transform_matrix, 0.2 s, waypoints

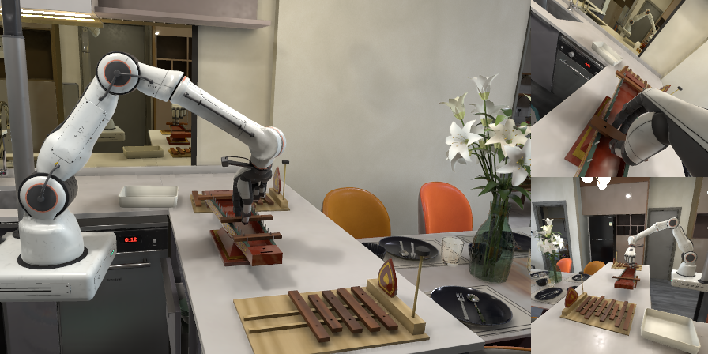R 574 163 138, -1 2 -100, -18 98 2, 19, tips 21 46 176, 33 87 178, 9 87 177, -14 61 80, -31 59 72. Base. Camera 476 -1143 589, 12 96 -24, 99 -11 5
matrix: -0.984 -0.176 -0.013 0.574 -0.176 0.984 0.021 0.163 0.009 0.023 -1.000 0.138; gripper: 0.019; thumb: 0.021 0.046 0.176; index: 0.033 0.087 0.178; middle: 0.009 0.087 0.177; ring: -0.014 0.061 0.080; little: -0.031 0.059 0.072
base: 0.000 0.000 0.000

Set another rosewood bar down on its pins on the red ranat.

matrix: -0.984 -0.176 -0.011 0.574 -0.176 0.984 0.021 0.164 0.007 0.023 -1.000 0.134; gripper: 0.004; thumb: 0.022 0.072 0.167; index: 0.031 0.075 0.174; middle: 0.008 0.073 0.173; ring: -0.015 0.061 0.080; little: -0.030 0.059 0.072
